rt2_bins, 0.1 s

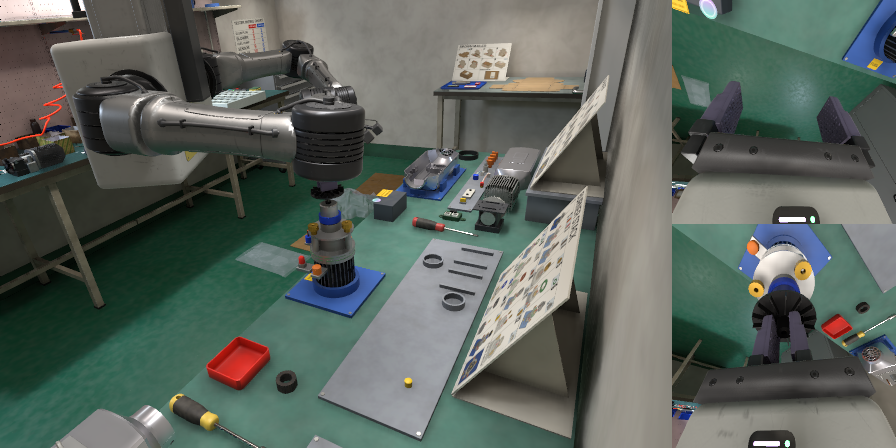R 364 -28 280, 0 0 -100, 35 -94 0, 16. L 400 250 232, 0 0 -100, -38 -92 0, 94. Base. Camera 430 -943 637, -5 89 -45, 100 2 -8

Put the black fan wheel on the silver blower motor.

0 128 128 126 128 128 128 255 128 128 128 128 128 128 0 128 128 128
